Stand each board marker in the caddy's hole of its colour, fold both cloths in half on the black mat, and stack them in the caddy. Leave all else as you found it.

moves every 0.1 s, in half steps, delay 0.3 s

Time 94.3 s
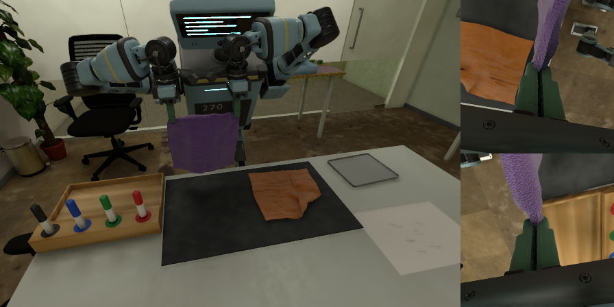C534 R451583424500600500519500402002e378551438 L502583434500600500481500598002e573520466

R503542481 L503542482
R505556472 L507556473
R506558461 L508560462
R508552454 L510554454
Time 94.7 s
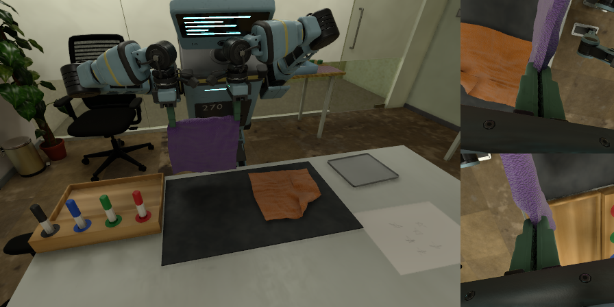C534 R451588422500600500519500402002e378553437 L502587432500600500481500598002e572522464

R510546445 L512548445e489530476
R512542437 L514542438
R512540432e524510483 L514540432
R512542430 L514542432
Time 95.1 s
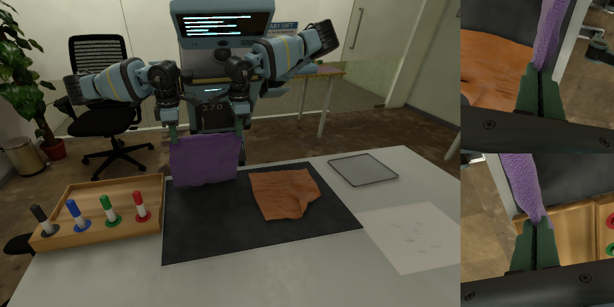C534 R453600412500600500519500402002e380559434 L504599422500600500481500598002e571530458

R511544433 L515546434
R511548435 L513550434
R510552439 L512554439e477538477
R509556442 L513558442
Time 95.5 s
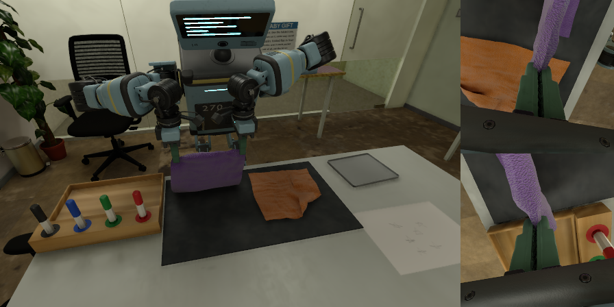C534 R456609398500600500519500402002e385563430 L507608408500600500481500598002e569538453

R507560448 L511560451
R507560457 L512560459
R504546470 L509546471
R501530481 L505530480
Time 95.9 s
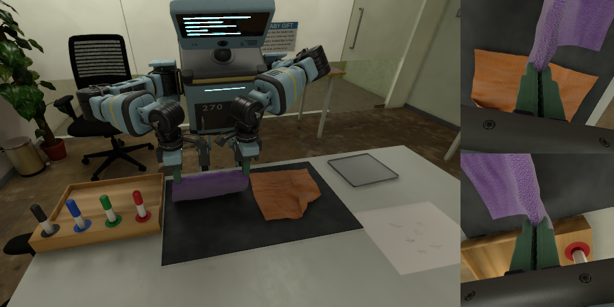C534 R458621386500600500519500402002e392569426 L509620396500600500481500598002e564548448

R500514492 L504514491
hold
R499498498
hold
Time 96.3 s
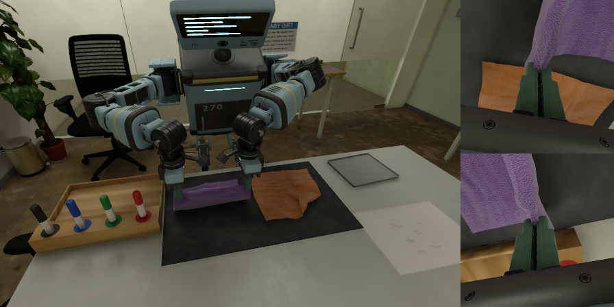C534 R459629382500600500519500402002e394572425 L510628392499600500481500598002e562554446

R498498501 L502500501
R496502507500498500500 L499504513499498498500
R493508519500496500500 L495508526499496498500
R490514532498494501500e476496511 L489514544499492498500
R488518541498492501500e467500515 L485520560498490499500
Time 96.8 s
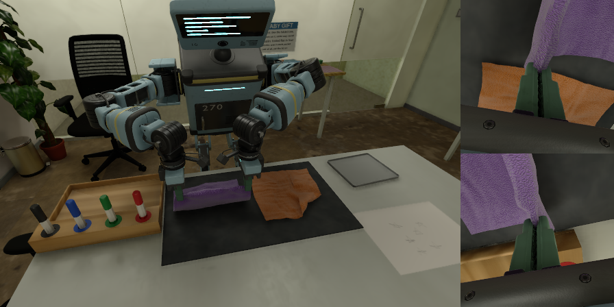C534 R459629382500600500520500402002e394573425 L510628393500600499481500598002e563553446

R487520545498492499500e467506515 L485522564498490501500e511474509
R486522545498492501500 L485522564498492501500e506480507
R487524543498494501500 L485524558500494500500e495480505
R486528541500496500500 L485528552500496500500e465454510
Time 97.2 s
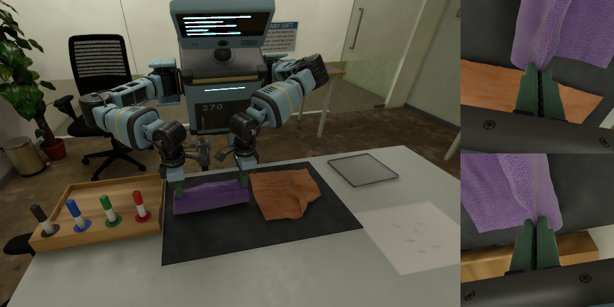C534 R456633390501600499525499403002e388573428 L507632404500600498475502597002e565550447

R487530537 L487530543e445442513
R490528532 L491528534499498498500e444450513
R493530521 L497530519e462482504
R497528505 L501526504e479502498
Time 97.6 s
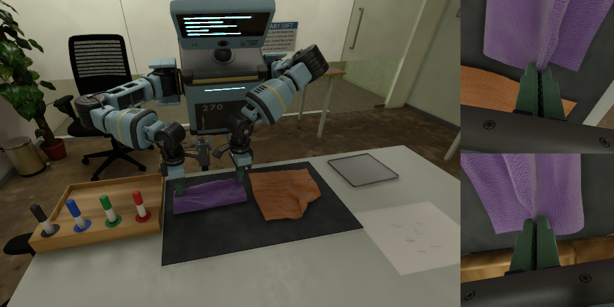C534 R454638399501600498528498404002e383575431 L503638415500600497472503596002e559541449

R501528496 L503528495
R502526491 L504526493
R501520489 L504522493
R500514494498500501511 L503518497502500499511
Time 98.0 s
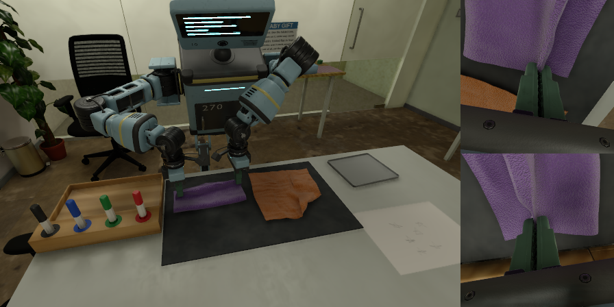C534 R453645401501600498528498404002e382578432 L503644417501600497471503596002e553540449

R496508507 L498510509e488496501
R493504521500500500528 L494502522500500500529e474476509
R493500529 L489502528e464470512
R493500527500500500516 L491502527500500500540e466474511
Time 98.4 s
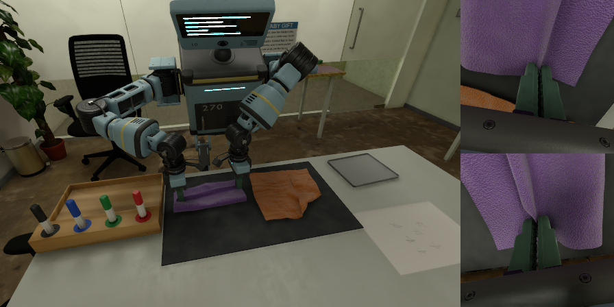C534 R453648401501600497528497404013e382580432 L503648416501600498471502596002e552542449

R495502518 L495502518500500500540e477484508
R496502509 L498502509502500499537e493494504
hold
hold
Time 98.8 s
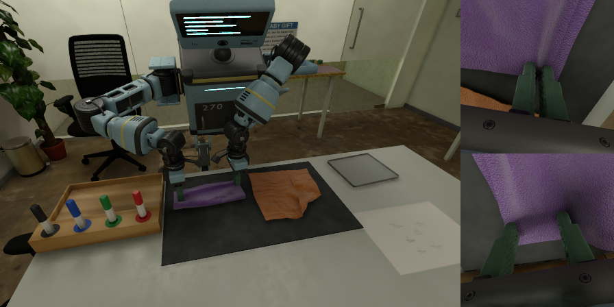C534 R452648406501600497528497404044e379580433 L502648422501600497471503596021e546536451

hold
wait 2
R500492500 L498492501
R502482501 L501482502
R516466504 L514468505
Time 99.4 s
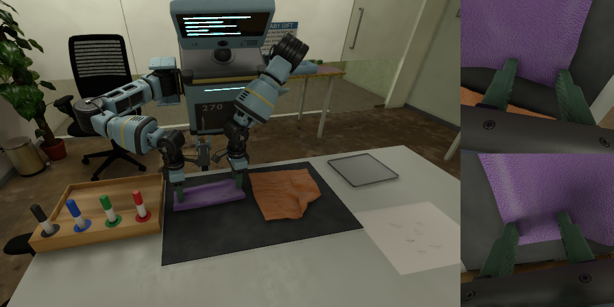C534 R452648406501600497528497404044e379580434 L502648422501600498471502596044e546536451

R534456509 L533456507500502500500
R557454518500502500500 L558454513
R576458527502504501500e559478465 L578456518500504500500
R589462529502504501500 L591462523501504502500e600476533
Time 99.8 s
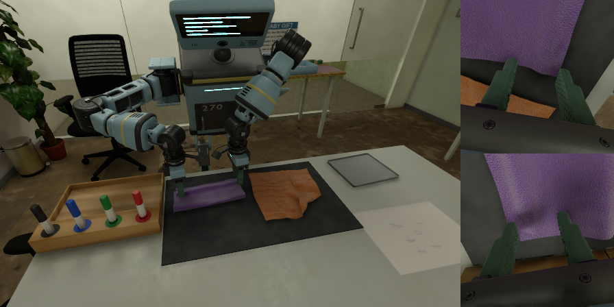C534 R455642407501600497528497404044e381578432 L505642423501600498472502596044e550532453

R593468530500504500500 L598470525502504501500e624498530
R597478529500504500500 L601480526502504499500e636518533
R598490531502504499500 L601492526502504499500e637538539
R600496533502504499500 L601496526502504499500e636550550
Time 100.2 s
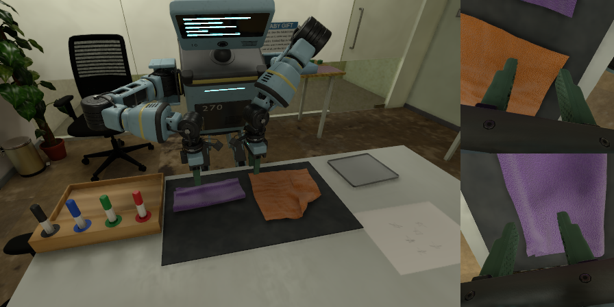C534 R473633413500600498525498403044e396573425 L524633427500600498474502597044e571526460

R600496533500504500500 L603496526502504499500e629560560
R600496533500504500500 L603496526502504499500e621568570
R598494533500504500500 L603496526500504500500e609572580
R596496532502504499500 L600496524500504500500e594572586
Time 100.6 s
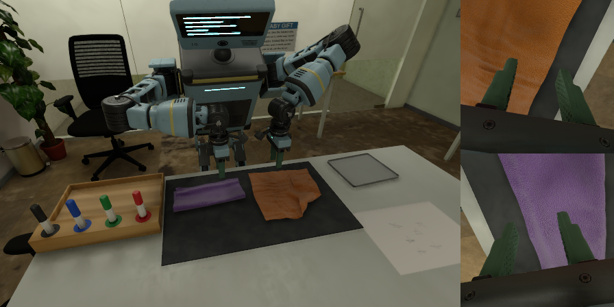C534 R494632420500600499522499403044e416573420 L546631433500600499478501597044e600536471

R589498529 L591498523e574572581
R566498521500502500500 L569498518502502499500e550558563
R541498514 L545498513e528536540
R518498505 L522500504e514518521
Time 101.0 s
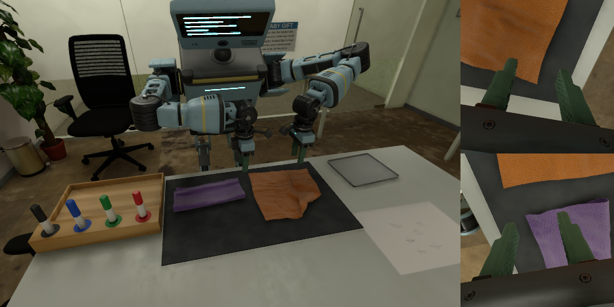C534 R515631427499600500520500402044e437573420 L567631438500600499480501598044e621552489

R506500500
hold
hold
hold
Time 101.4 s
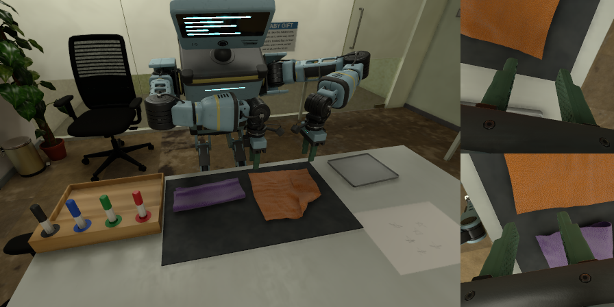C534 R520631429499600500519500402044e443572421 L573630440500600500481500598044e625557495

hold
R498500501
L498498499
hold
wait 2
